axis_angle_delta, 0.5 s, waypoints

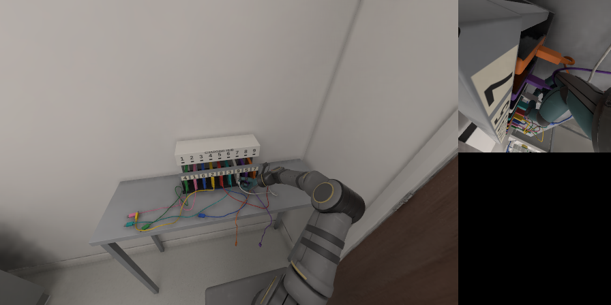R 550 -14 917, 44 90 5, -7 9 -99, 2, tips 14 29 90, 15 48 91, 6 37 53. Base. Camera 25 140 1504, 79 -17 -59, -21 -98 0

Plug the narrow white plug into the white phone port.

position: 0.0 0.0 0.0; rotation: -0.01 -0.02 1.00 1.0; gripper: 0.0; thumb: 0.3 1.6 -0.9; index: 0.4 -1.5 -1.0; middle: 0.0 0.0 0.0
base: 0.0 0.0 0.0
